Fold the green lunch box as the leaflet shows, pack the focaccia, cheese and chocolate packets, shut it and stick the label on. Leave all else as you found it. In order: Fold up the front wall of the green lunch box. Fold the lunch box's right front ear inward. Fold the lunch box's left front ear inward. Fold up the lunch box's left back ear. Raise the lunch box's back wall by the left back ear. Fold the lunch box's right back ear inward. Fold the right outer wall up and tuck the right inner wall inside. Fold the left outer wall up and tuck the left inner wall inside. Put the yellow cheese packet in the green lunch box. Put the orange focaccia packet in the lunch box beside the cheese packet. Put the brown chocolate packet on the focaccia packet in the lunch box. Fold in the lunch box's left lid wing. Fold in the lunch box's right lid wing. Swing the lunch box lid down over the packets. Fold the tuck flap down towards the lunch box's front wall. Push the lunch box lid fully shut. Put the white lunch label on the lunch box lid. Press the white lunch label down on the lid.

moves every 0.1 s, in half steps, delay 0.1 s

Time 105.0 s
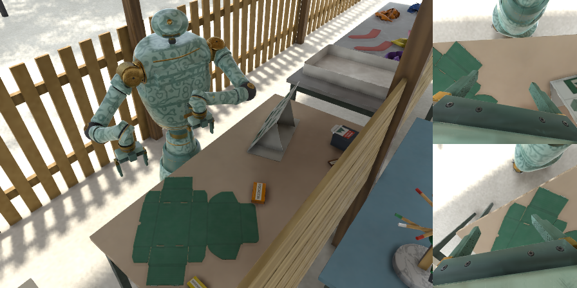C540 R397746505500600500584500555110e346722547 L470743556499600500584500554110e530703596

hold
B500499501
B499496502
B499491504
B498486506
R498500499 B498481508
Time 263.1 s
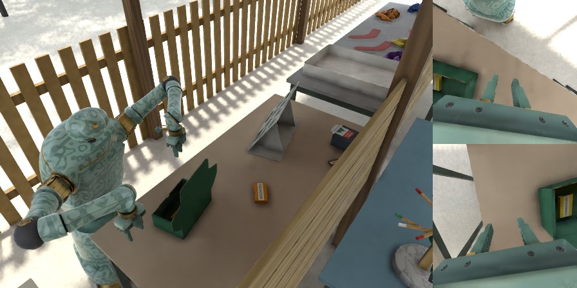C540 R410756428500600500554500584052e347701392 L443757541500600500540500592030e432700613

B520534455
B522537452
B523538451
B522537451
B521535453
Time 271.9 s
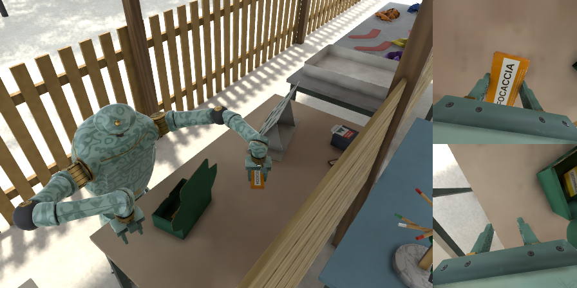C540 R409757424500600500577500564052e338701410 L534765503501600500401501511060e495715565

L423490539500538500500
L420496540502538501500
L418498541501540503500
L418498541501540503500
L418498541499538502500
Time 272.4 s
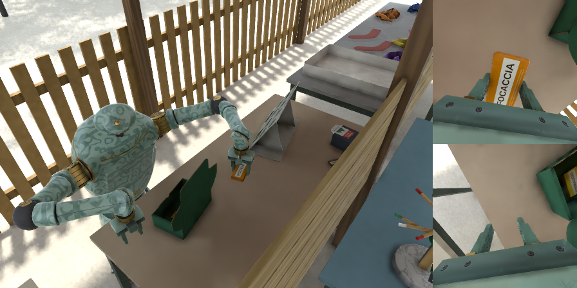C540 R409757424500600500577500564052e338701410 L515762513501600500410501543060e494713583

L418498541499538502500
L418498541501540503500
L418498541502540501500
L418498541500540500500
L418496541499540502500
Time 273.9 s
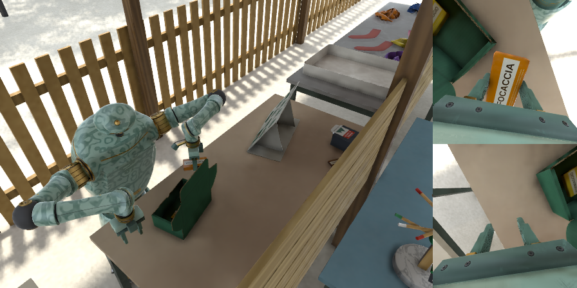C540 R409756424500600500577500564052e338701410 L462762524501600500493500600060e492709590

L481500411499538502500
L481500411499538502500
L481500411497538501500
L479500410498540499500
L479500410498540499500
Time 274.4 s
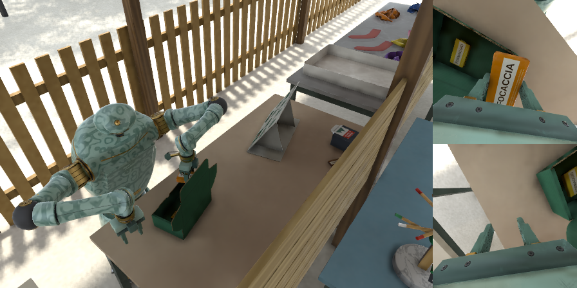C540 R409757424500600500577500564052e338701410 L457762501500600501527499596060e492705565

L480500417498536499500
L488500448498522499500
L497500480
L501500498497502501500
hold
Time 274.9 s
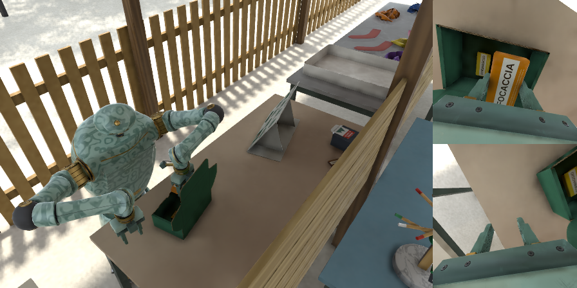C540 R409757424500600500577500564052e338701410 L453762485500600501549499587060e488704549

L500498500
hold
L500504500
L502532501
L504564500
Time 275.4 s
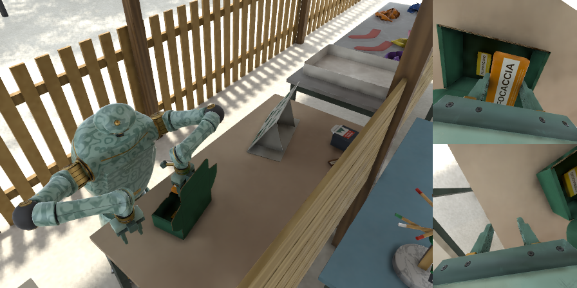C540 R409757424500600500577500564052e338701410 L453763485500600500550500587060e488704549

L506582496
L506582496
L505572498
L502562501
L500548500
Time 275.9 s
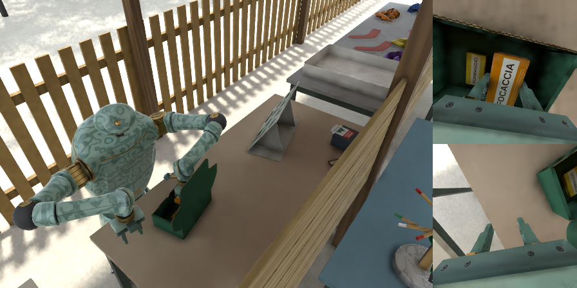C540 R409757424500600500577500564052e338701410 L455782484500600500550500587060e491715547

L500534500
L500516500
hold
L499500502
hold
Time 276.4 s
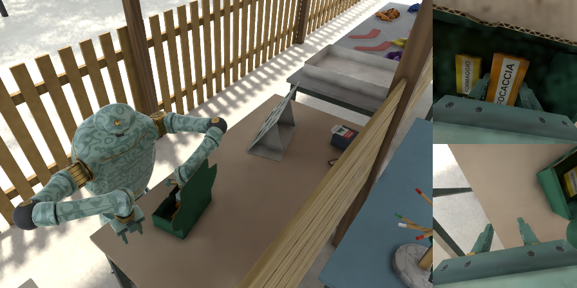C540 R409757424500600500577500564052e338701410 L455789484500600500550500587060e492719546

R497496501500502500500 L499500502500500500509
R485486505500514500500
R471474508500528500500
R463468512500534500500
R463468512500536500500 L500492500
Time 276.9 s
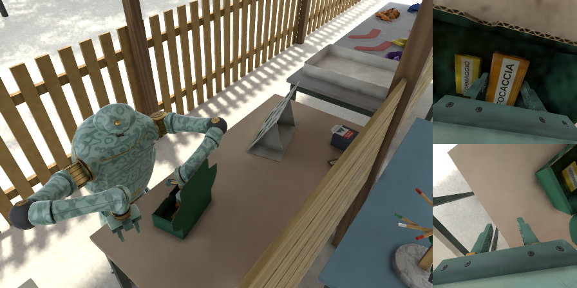C540 R405753425500600500585500553052e335700410 L455790484500600500550500587069e492719546

R463468512500536500500 L500458500
R464466510500536500500 L500418500
R462466511499534502500e474508501 L497396501
R463468512499534502500e475516497 L500398506
R464470510500536500500e477514500 L512416524
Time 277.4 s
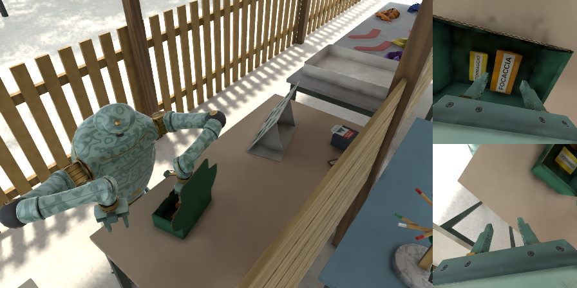C540 R395745427500600500597500524052e326700411 L455773484500600500550501587069e490711548

R464468510500536500500e476510501 L524436548
R465466512500534500500e478508502 L537460576
R465468512501534503500e480508501 L546476593
R464468510501536503500 L551484601
R463468512500536500500 L551484601
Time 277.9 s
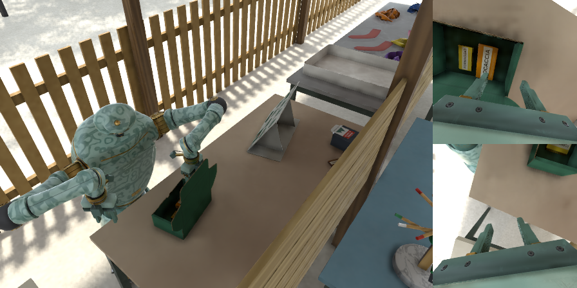C540 R386737430500600500600500492052e320703412 L464761501500600499550501587069e492704565

R463468512500534500500 L551484601
R464468510499534502500 L547486595
R464468510499536502500e483504504 L530492561
R466470510500534500500 L512496524
R477482504500520500500 L501500503
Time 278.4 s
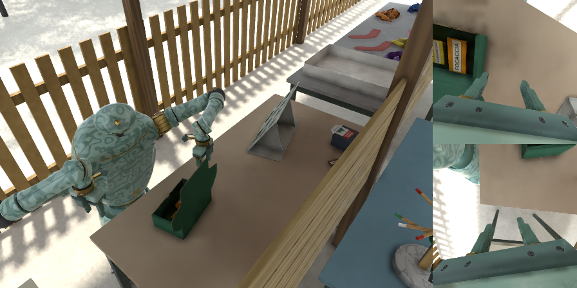C540 R377729433500600500592500461052e314703413 L474757522499600499550501587069e491707592

hold
hold
hold
hold
hold
R499494502 L499494502
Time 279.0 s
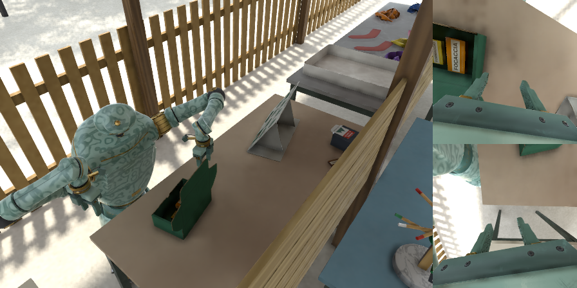C540 R375727433500600500590500456052e313704414 L474757521500600500550500587069e491707592

R497480503e502486501 L499478502499500497500e497490501
R496462505e499470504 L497460503e496478500
R496448505e497456507 L497446503e493468502
R497446503e498452510 L499446504e492466499
R500454500500502500500e496456509 L500456500e491466501
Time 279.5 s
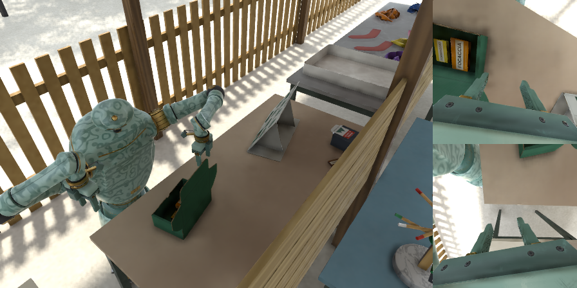C540 R375720434501600500590499456052e313698415 L474750522501600499550500587069e490703593

R501462498e496460509 L500462500e492468499
R500466500e497464507 L500466500e494472500
R501468498e498464506 L502468501e494472500
R503478499e496468505 L503480499502500501500e494472500
R503492499 Le498486495
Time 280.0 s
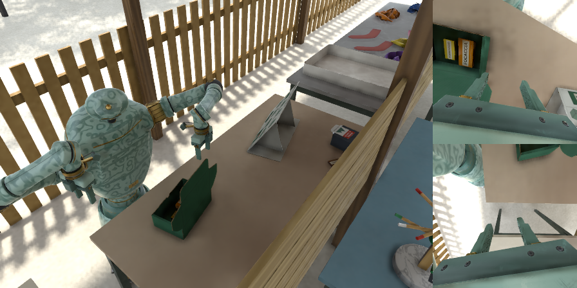C540 R375710433500600500589500455052e312687417 L474740522501600500550500587069e488695593

hold
R501500498502500501500
L500498500
hold
B500502502
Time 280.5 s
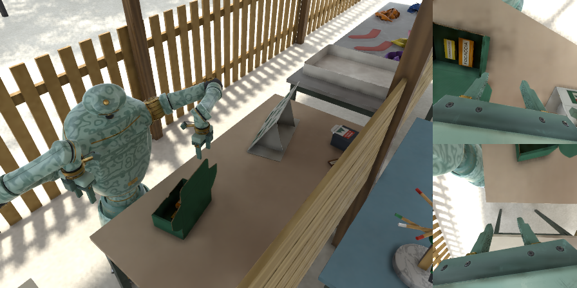C540 R375709433500600500589500455052e312685417 L475739521500600500550500587069e488693592

B501509511
B501521524
R504498506 B501533539
B501544551
B501553562
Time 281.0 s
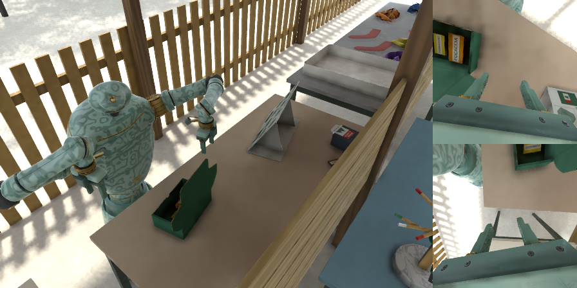C540 R387709440500600501592500461052e325685421 L481739534500600501544499590069e490693606

B501559569
B501562573
B501563573
B500561571
B500557566
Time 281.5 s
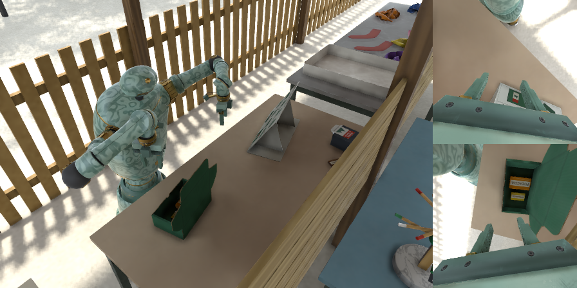C540 R433709476500600500599500484052e377685441 L501739590500600500521500598069e491693662

B501549557
B502539546
B501528533
B501516518
hold
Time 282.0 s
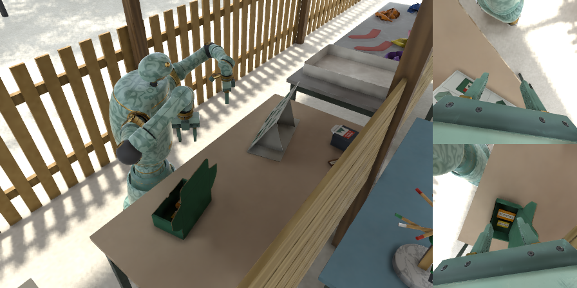C540 R461709511500600500600500504052e412685466 L505739636500600500502500600069e482693704

B502501502
B505501505
B508503509
B510504512
B512506514
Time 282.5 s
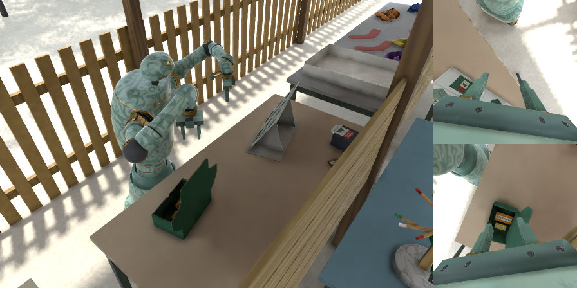C540 R465709513500600500600500506052e418685468 L506739640500600500499500600069e482693708

B514507516
B517508519
B519508522
B520509524
B522510525
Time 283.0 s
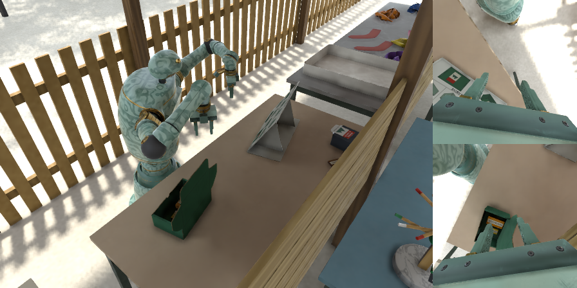C540 R481709522500600500599500513052e439685474 L513739651500600500492500600069e484693718

B524511527
B525512529
B526512530
B526512531
B527513531
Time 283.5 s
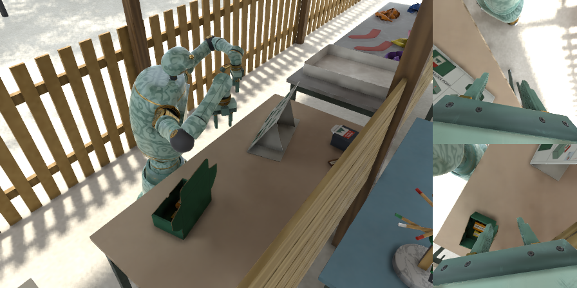C540 R500709534500600500598500522052e461685482 L520739665500600500483500599069e485693728

B527513532
B528513532
B528513532
B527513531
B526512531
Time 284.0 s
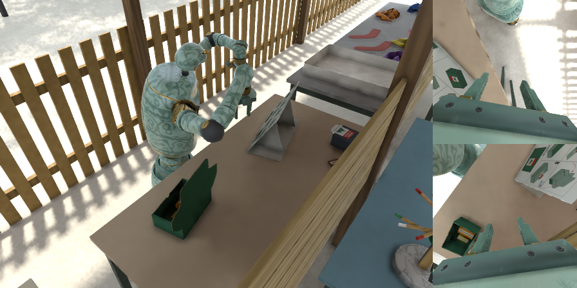C540 R523709552500600500594500533052e490685495 L528739685500600500472500596069e485693743

B526512530
B525512528
B523511527
B522510525
B520509523
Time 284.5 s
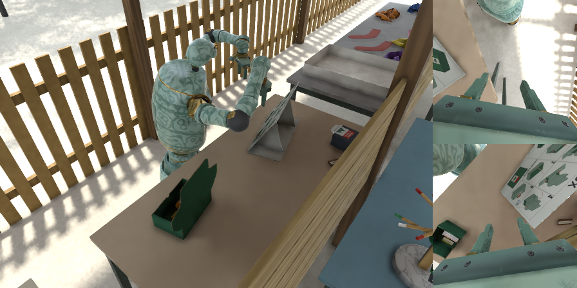C540 R542709570500600500590500543052e515685511 L532739703500600500462500592069e484693757

B518508521
B516507519
B514507516
B512506514
B510504511
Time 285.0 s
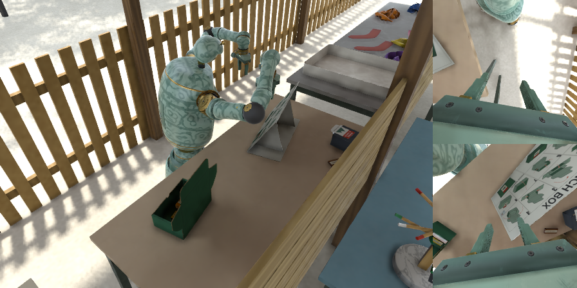C540 R553709584500600500587500550052e531685523 L534739716500600500455500589069e482693766

B507503508
B504502505
hold
hold
hold
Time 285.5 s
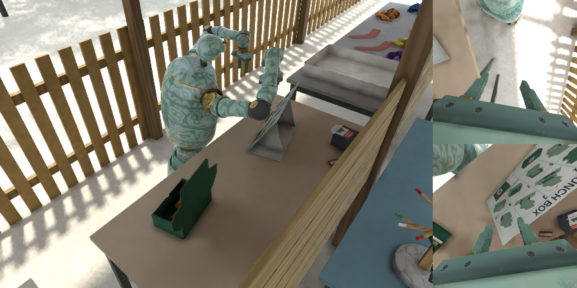C540 R557709590500600500585500552052e537685527 L535739721500600500453500588069e481693769

hold
hold
R527502485504514501527
R559506469508528501500
R575508460512536502500
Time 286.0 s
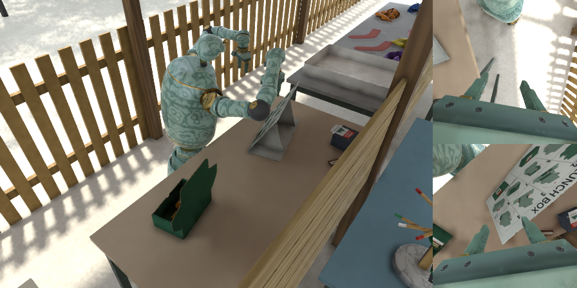C540 R561709588499600502589500546079e536686527 L534739721500600500453500588069e481693769

R575506460512536502500
R573506461510536502500
R573506461511536500500
R573508461511536500500
R573510461511536500500
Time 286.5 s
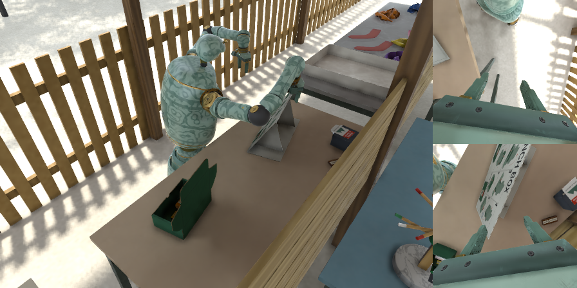C540 R582711577499599514599499513079e536691525 L535739721500600500453500588069e481693769

R571514465510536502500
R567520466510536502500
R563530469510536497500
R558538471509536493500
R553546473509536493500
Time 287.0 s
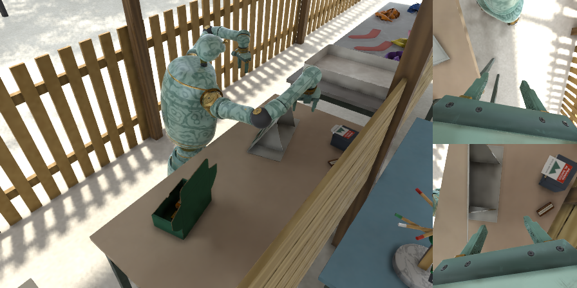C540 R598717569504597522599499484079e538694525 L535739721500600500453500588069e481693769

R551552474510536491500
R547558477508536490500
R545562479508536490500
R545564479510536491500
R545566479510536491500
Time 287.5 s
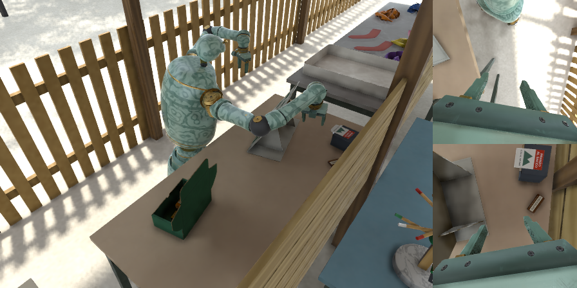C540 R611732563518595526588496453079e538703523 L535739721500600500453500588069e481693769

R545566479510536491500
R543564478508536490500
R544564476508536490500
R544564476510534491500
R544564476510534491500
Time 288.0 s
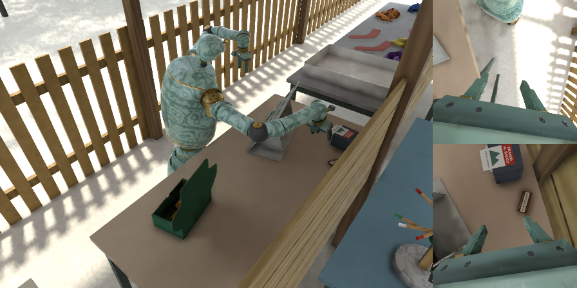C540 R622749557533591526569495427079e536710521 L535739721500600500453500588069e481693769

R544564476508536490500
R543564478508536490500
R544564476510536491500
R544564476510536491500
R541560477507534492500
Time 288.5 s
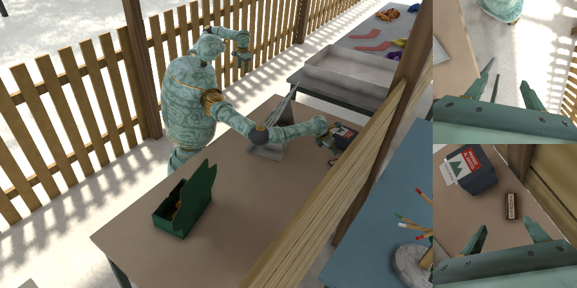C540 R634766551547586520542498409079e538716522 L535739721500600500453500588069e481693769

R527538487505522493500
R510514497
hold
hold
hold
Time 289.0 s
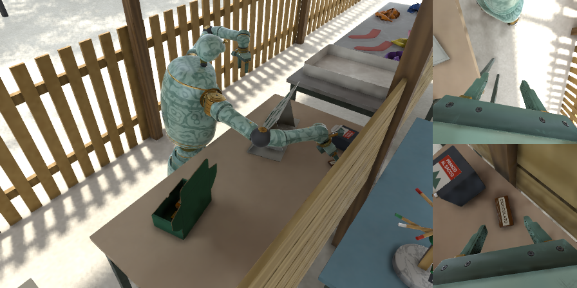C540 R639773548552584516530500405079e540719523 L535739721500600500453500588069e481693769

R519522507500500500497e521502519
R535544515500502500496
R542552520
R535550515500500500497
R531546510
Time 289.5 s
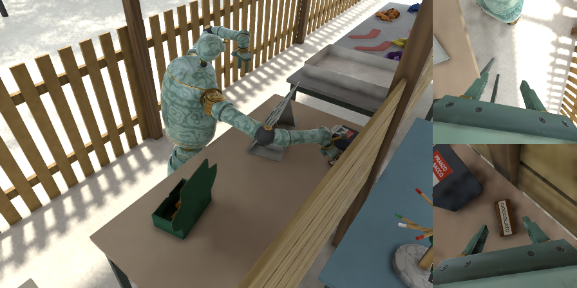C540 R645781551552584516529500404072e545721529 L535739721500600500453500588069e481693769

R525542507500500500497
R517526506
R506510502500500500497
hold
R498500499500500500497
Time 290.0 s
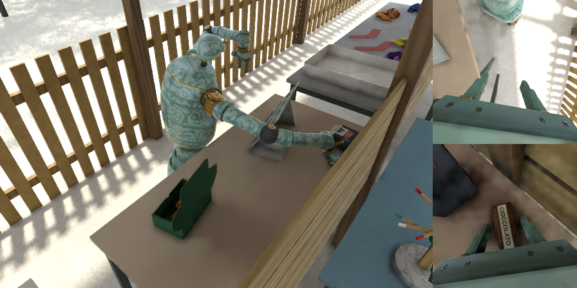C540 R650788553552584516530500405066e551726537 L535739721500600500453500588069e481693769

hold
R500500500500500500497
hold
R499500502500500500497
hold
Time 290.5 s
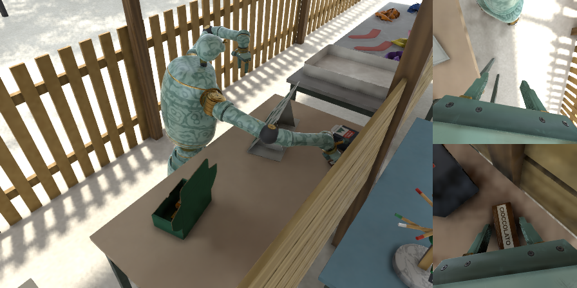C540 R650788553552584516530500405057e551726537 L535739721500600500453500588069e481693769

R498500499500500500497
hold
R500500500500500500497
hold
R500500500500500500497
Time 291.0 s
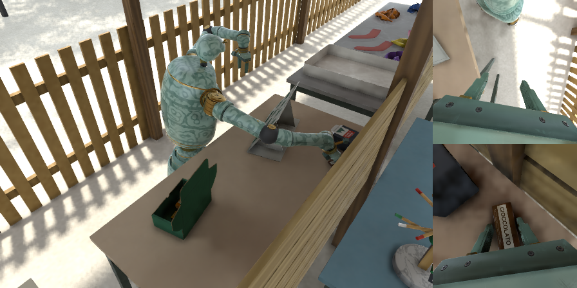C540 R650788553552584516530500405051e551726537 L535739721500600500453500588069e481693769

hold
R500500500500500500497
hold
R500500500500500500497
hold
